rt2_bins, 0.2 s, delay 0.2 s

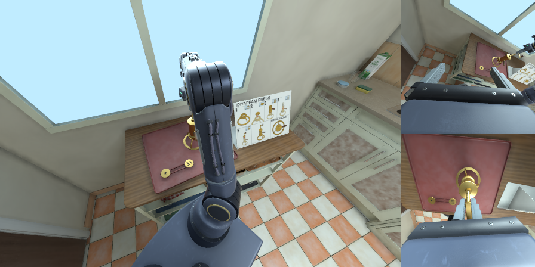R 439 -441 293, 0 0 -100, -22 -98 0, 14. L 324 264 500, 58 -47 -66, -30 -88 36, 110. Base. Head -47 49. Camera 24 -57 732, 45 -48 -76, -73 -68 0

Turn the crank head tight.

0 128 128 128 129 129 104 255 128 128 128 128 128 128 0 128 128 128 128 128
